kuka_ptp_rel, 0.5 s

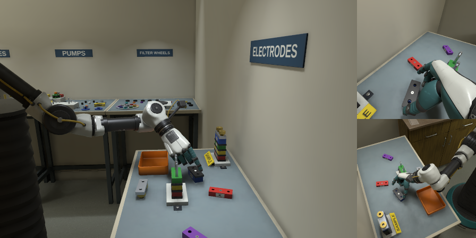R joints 36 12 49 -35 -68 120, 604 -476 66, 51 -14 -85, -29 -96 -1, 61, tips 15 -5 124, 15 99 125, 6 43 74, -10 41 63, -22 40 58. Torso joints 441. Base. Camera 110 -1108 432, 54 80 -26, 83 -56 0

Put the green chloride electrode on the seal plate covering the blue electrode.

PTP_REL {A1 -5.20, A2 5.96, A3 23.89, A4 5.97, A5 -20.48, A6 -6.06}
GRIP(61.1)
SET_ring({ring_x 0.0, ring_y -1.0, ring_z 2.1})
SET_little({little_x 0.5, little_y -1.0, little_z 2.3})
